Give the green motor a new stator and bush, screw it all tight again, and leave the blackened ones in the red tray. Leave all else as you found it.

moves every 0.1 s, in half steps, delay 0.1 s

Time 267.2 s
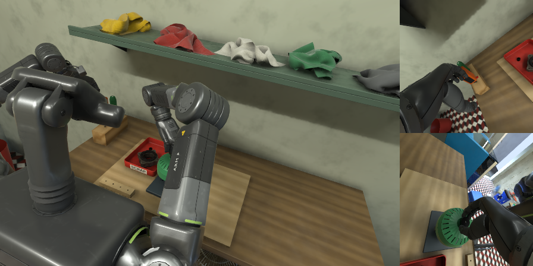C534 R493633409500600500572500430020t517528624i523563625m506564625r490543556l478542551e511561362 L401614458500600500463500407069t515495624i521411625m505411625r488411622l473409609e336603395

R499498496502382500500t499499499i500503500m500503500
R497496495500382500500t498499499i500503500m500503500
R496496493500382500500t497499499m500503500
R499498496500384500500t498499500e572490454
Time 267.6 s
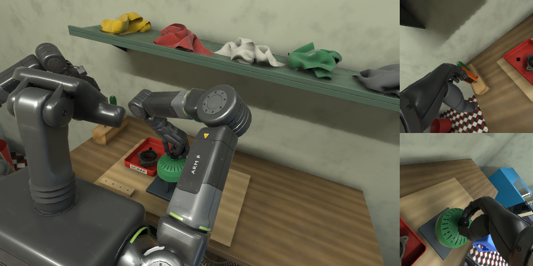C534 R493633409500600500600500505026t517525624i523566625m506567625r490543556l478542551e523559357 L401614458500600500463500407069t515495624i521411625m505411625r488411622l473409609e336603395

R499498496500384500500i500502500r500498503l500500502
R501498496500386500500i500502501r500498506l500499503
R501498496502386500500r500498506l501498506e599530445
R501500496502386500500r500500502l500499504
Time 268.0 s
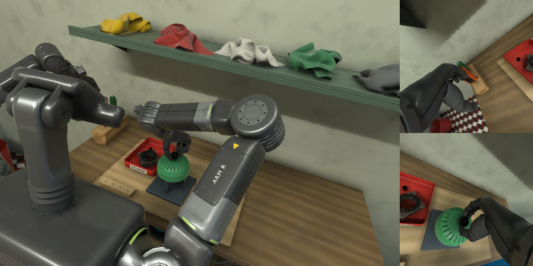C534 R493632408500600500563500578030t515524624i523568625m506569625r490541559l478541553e541560347 L401614458500600500463500407069t515495624i521411625m505411625r488411622l473409609e336603395

R501498494500386500500r500500502l500500503
R503498495500396500500r500500502l500500502e575560458
R504498497500406502500
R502498498500412502500t500504500i500499500m500495500r500500503l501499502
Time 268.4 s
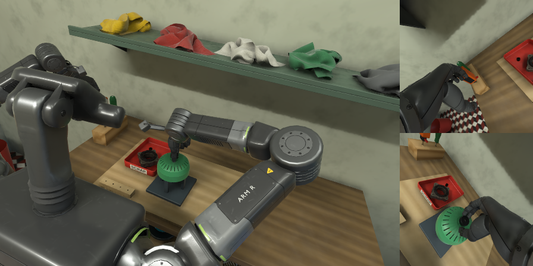C534 R493632408501600500489500599030t515524624i523569626m506569625r490540563l478540558e559570337 L401614458500600500463500407069t515495624i521411625m505411625r488411622l473409609e336603395

R502498500500414502500e537574501
R502498500500418500500t500504500e528590519
R504500497500470500500t500503499i500497499m500498499
R501500496500536500500t501511497i500493498m500495497r500500498l500500498
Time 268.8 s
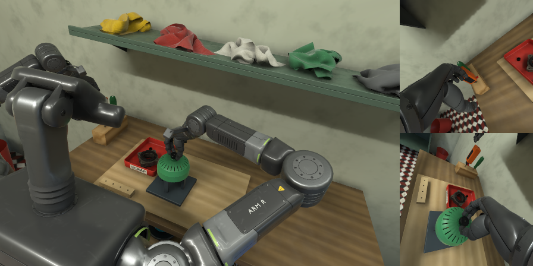C534 R493632408500600500434500575024t515528624i523568626m506566626r490540566l479539560e566585337 L401614458500600500463500407069t515495624i521411625m505411625r488411622l473409609e336603395

R499498494502578500500t502520493i499489497m500491496r500500497
R499498494502590500500t503523491i498487496m500488495r500500497l501500497
R497498496500594500500t504522492r500500497e459440521
R498498498500600500500t505522492i498486496m499487495r500500497l501501497e440432535
